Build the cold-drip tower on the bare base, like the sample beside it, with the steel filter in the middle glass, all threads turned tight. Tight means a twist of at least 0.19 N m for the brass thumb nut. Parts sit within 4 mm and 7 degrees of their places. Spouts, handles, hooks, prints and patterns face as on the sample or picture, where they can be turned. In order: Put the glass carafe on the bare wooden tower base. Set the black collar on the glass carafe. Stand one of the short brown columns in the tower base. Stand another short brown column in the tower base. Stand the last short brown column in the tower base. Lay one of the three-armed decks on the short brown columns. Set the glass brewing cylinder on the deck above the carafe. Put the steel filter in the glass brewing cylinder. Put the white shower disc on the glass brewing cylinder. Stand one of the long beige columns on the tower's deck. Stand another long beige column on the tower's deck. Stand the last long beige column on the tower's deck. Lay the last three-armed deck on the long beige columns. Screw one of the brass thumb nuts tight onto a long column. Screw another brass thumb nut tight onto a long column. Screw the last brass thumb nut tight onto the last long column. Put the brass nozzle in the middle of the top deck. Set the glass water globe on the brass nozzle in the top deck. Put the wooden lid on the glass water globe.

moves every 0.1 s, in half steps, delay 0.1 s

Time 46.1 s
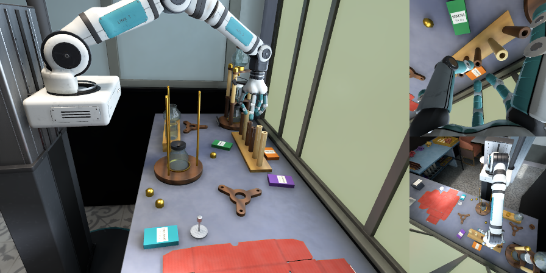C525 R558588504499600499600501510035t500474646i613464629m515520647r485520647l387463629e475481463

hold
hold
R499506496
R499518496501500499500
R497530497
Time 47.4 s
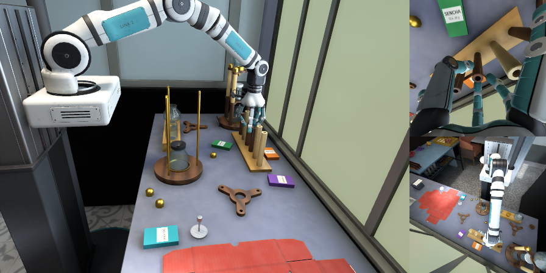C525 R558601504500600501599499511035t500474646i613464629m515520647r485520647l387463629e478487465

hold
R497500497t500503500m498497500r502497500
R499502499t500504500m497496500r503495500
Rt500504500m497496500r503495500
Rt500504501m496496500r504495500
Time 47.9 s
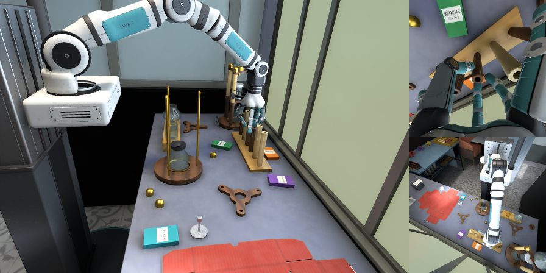C525 R558602504500600501599500511027t500478646i613464629m513517647r487517647l387463629e478488465

Rt500504501m496496500r504495500
Rt500505500m496496500r504495500
Rt500506499m497495499r504495499
Rt500501499m497495499r501499499
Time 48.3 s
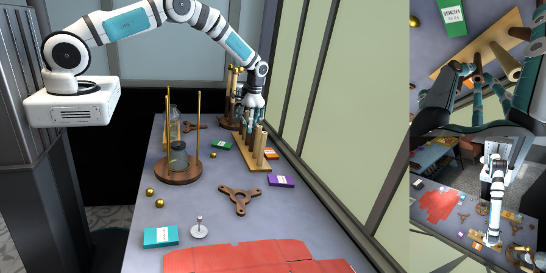C525 R558602504500600501599499511018t500481648i613464629m510514647r491513648l387463629e478488465

Rt500504498i500500501m498497498r503496497
Rt500507496i498500502m497495497r504494496l504501503
R497496497i495502505m498497497r504495497l506502505
R497482497i494502505r503496498l506502505
R499464496t500506497i494502505l506502505
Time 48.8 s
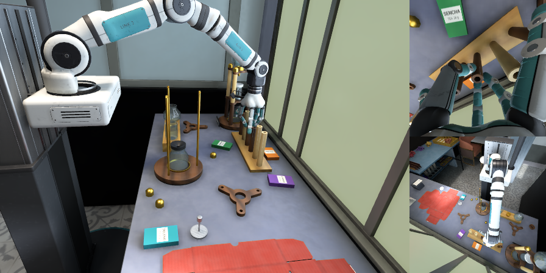C525 R558602504500600501599500511017t500481647i611464631m509513647r491512647l391464632e478488465

R499442496500502500500i494502505m497497498l506502505
R497422497500504500500i494502505r503495497l506502505
R489402491500506500500i494502504l506502504
R481390482500510500500
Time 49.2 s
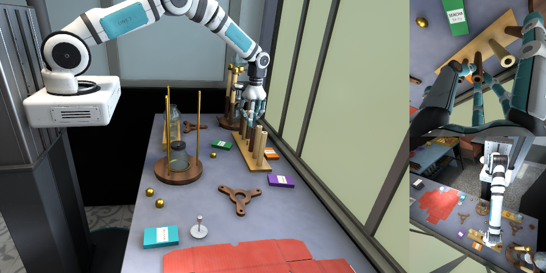C525 R557589503501600501600499509017t500482647i603467637m509513646r491513647l398466638e473478462

R468388467500514500500i497501502l502501501
R453394457500518500500i496501503m497496498l503501502
R442406445500520500500t500507497i495501503r504494497l504502502
R432416437500520503500m496495497l505502503
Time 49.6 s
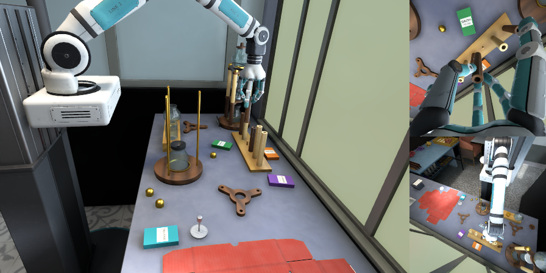C525 R550566496501600501600499498017t500482647i599468640m509513647r491513647l402468641e462460455

R427426431500520503500i496501502l505502503
R423430429499522501500i496502502l505502502
R423432427499522501500i495502502r504493496l504501502
R424432428500522500500
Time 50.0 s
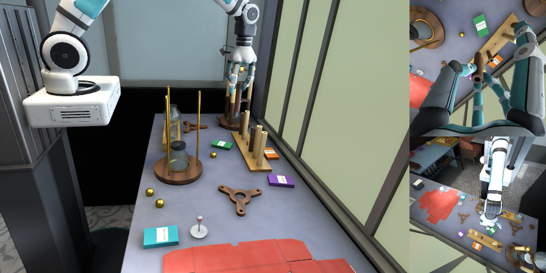C525 R534550482501600500598499482017t500482647i593470643m509513646r491513647l409470644e444445445

R424432428500520500500
R422430428500520503500
R422432428500520503500
R424434428499518501500
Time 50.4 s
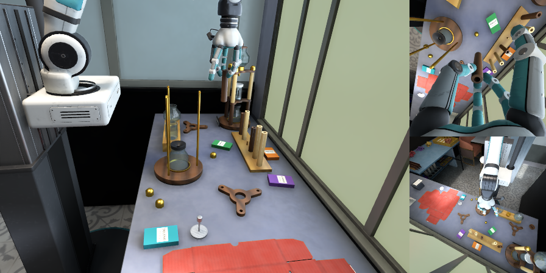C525 R520538469501600501595499469017t500482647i590471644m509513646r491512647l410471645e429438438

R428438433499516501500t500508496i499500501r504494496l501501501
R435442440499512501500
R449454452499508501500
R464468463500506503500
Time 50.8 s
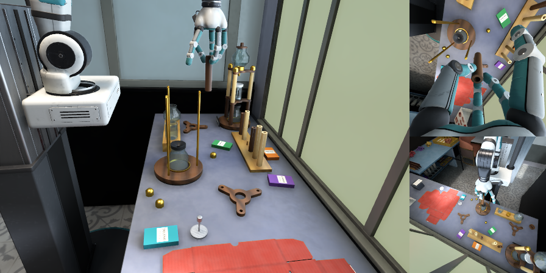C525 R503523454502600500591499458017t500482647i589471645m509513646r491512647l410471645e406434430

R480490478
R489506488
R497508494
hold
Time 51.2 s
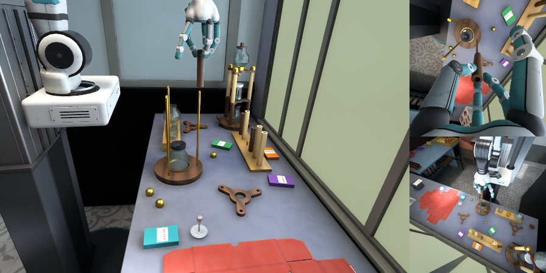C525 R499522450500600500590500456017t500482647i589471645m509513646r491512647l411471646e403434429

hold
hold
hold
R497502497
R497504497
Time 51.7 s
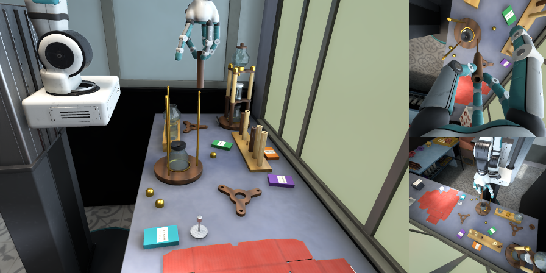C525 R499523450500600500590500456017t500482647i589471645m509513646r491512647l411471646e403434429

R497506497
R497506497
R499506499
R499506499
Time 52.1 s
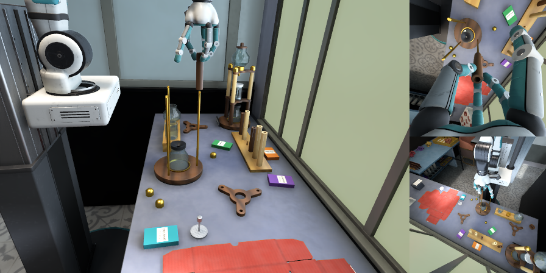C525 R499524450500600500590500456017t500482647i589471645m509513646r491512647l411471646e403434429

R499508499
R499508499
R500508497
R500506497
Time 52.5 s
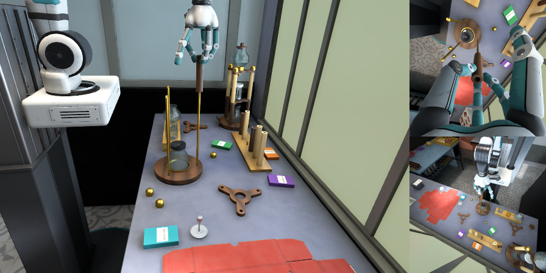C525 R499526450500600500590500456017t500482647i589471645m509513646r491512647l411471646e404434429

R497504497
hold
hold
hold
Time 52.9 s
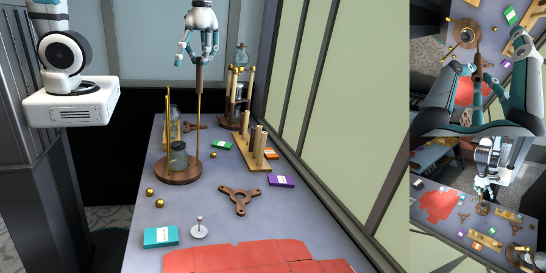C525 R499527450500600500590500456017t500482647i589471645m509513646r491512647l411471646e404434429

R500510497
R501526499
R501542499497502500500
R500554500493502501500
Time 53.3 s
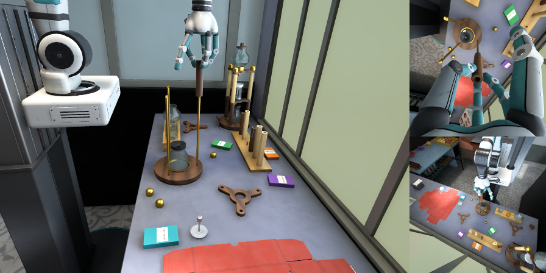C525 R499532450500600499590500456017t500482647i589471645m509513646r491512647l411471646e406434430

R501562501483500505500
R503564503474500507500
R503560503468500510500
R501558504467500511500
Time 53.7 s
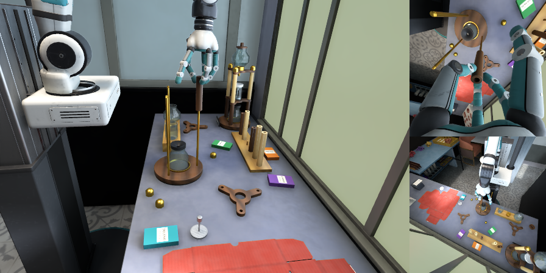C525 R499545451495598482590497456017t500482647i589471645m509513646r491513647l411471646e418435434

R500556503465500512500
R501556501464500511500
R501556501466500510500t500507497i501500500m498496499r505494497l500499499
R500556503466500510500t500506497i503499498m499497499r504495497l497499498
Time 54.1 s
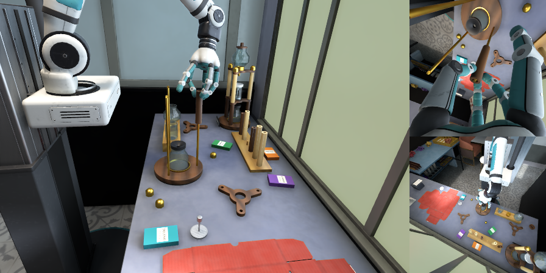C525 R500557451487590458590493457017t500482647i589471645m509513646r490513648l411471646e434440443

R499558501467500511500i505499497l495498497
R499560501467500511500i505498497m498497498l494498497
R500560500471500510500i505499498r504494496
R500560500477500507500
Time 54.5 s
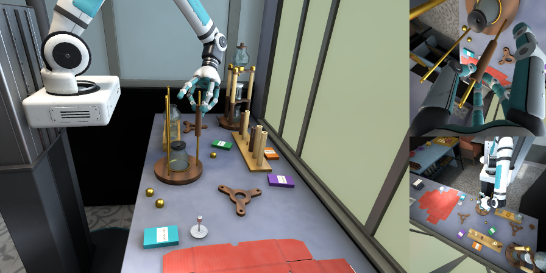C525 R500570451480576438591491459018t500482647i595469642m510513646r490514648l406469643e449451454

R499564499
R497572497i500500499m497498499r505493496l498499499
R499576496500500500500
R500576497r505492495l499500500
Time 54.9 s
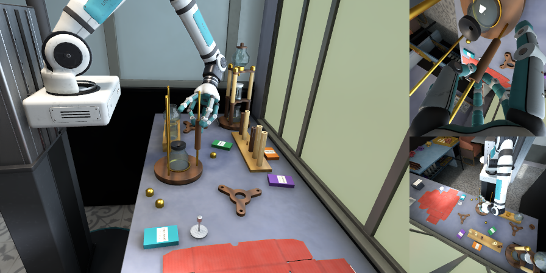C525 R500585451478572434591490459019t500482647i595469642m509514647r490514648l404469642e459460461

R499568499t500507497i499500501m496496498r506491495l502501501
R499558499i497500502
R499542496i496501502l503501501
R499528496i495501503r506491494l504501502
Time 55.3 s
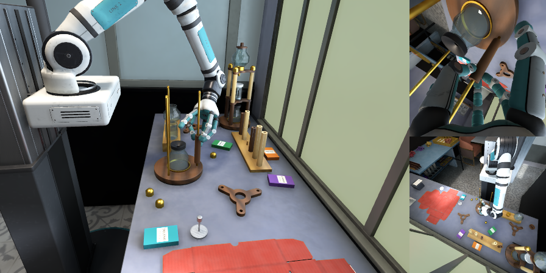C525 R500598451478572434591490459018t500482647i594470643m509514647r490514648l406470643e465468464

R499512499i496501502l504501502
hold
R499498499
hold
